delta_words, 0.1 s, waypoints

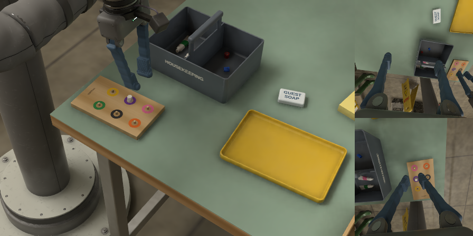R -73 730 769, 13 99 -9, -54 0 -84, 26. L 171 613 948, 0 100 0, -59 0 -81, 124. Camera 820, 0 74 67, 100 -1 0

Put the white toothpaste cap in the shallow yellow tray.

R down 14 away 6 tipright 1 L right 0
